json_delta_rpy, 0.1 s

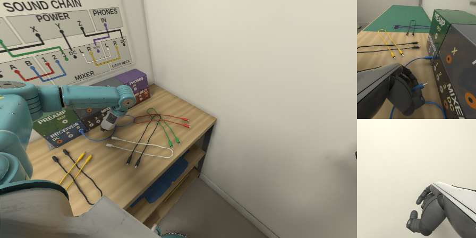R 524 -276 241, 67 47 -58, 71 -63 31, 11, tips 18 29 106, 18 65 107, 6 44 74. L 390 549 31, 30 59 -75, 93 1 38, 0, tips 19 -35 106, 21 -56 108, 7 -45 63. Base. Head 28 45. Camera 153 38 511, 62 33 -71, 47 -88 0

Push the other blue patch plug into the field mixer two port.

{"right": {"grip": 0.12}, "left": {"position": {"x": -6.4, "y": 3.3, "z": -2.1}, "rotation": {"roll": -1.2, "pitch": 3.4, "yaw": -2.9}, "thumb": {"thumb_x": 0.2, "thumb_y": -1.9, "thumb_z": -0.2}, "index": {"index_x": 0.1, "index_y": 2.1, "index_z": -0.7}}}
